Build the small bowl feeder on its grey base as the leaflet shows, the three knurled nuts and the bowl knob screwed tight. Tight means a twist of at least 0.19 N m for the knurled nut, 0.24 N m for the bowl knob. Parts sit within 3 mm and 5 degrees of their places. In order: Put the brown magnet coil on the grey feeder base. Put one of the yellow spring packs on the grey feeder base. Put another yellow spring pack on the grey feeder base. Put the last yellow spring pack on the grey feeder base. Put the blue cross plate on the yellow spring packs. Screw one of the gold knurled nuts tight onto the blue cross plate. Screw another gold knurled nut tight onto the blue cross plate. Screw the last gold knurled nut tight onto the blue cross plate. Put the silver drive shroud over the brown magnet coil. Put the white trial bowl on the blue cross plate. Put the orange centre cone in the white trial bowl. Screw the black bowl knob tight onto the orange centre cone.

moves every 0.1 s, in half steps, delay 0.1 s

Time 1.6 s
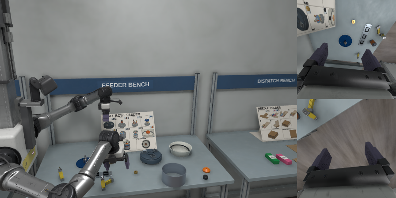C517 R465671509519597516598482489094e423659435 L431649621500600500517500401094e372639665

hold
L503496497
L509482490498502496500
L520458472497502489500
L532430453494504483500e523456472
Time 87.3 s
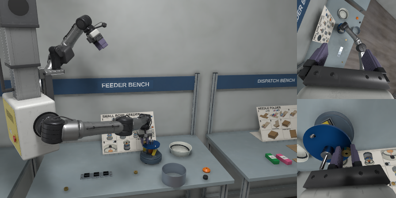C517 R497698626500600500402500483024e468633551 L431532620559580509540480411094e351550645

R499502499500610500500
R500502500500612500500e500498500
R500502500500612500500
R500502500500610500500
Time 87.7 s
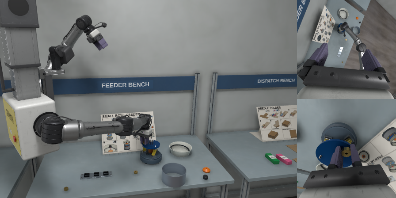C517 R496698626500600500421500561024e468633551 L431532620559580509540480411094e351550645

R500502500500610500500
R500502500500610500500e499498501
R500502500500612500500
R500502500500612500500
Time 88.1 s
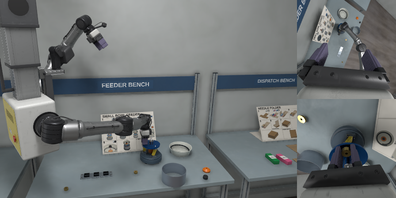C517 R496698626500600500491500600024e468633551 L431532620559580509540480411094e351550645

R500502500500610500500e500498500
R500502500500610500500
R500502500500610500500
R500502500500610500500
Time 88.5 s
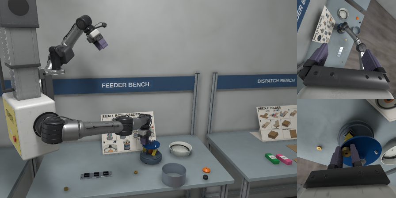C517 R497698626500600500568500573024e468632552 L431532620559580509540480411094e351550645

R500502500500604500515e500498503
R500502500500570500507
R500502500500532500500
R500502500500510500500
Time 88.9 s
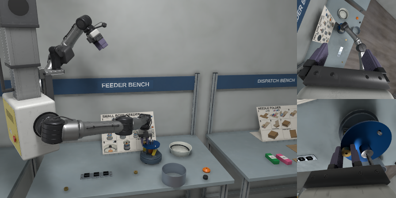C517 R497698626500600500598500520024e468632552 L431532620559580509540480411094e351550645

R500502500500494500500
R499500501500454500500
R500498500500412500500
R500500500500392500500
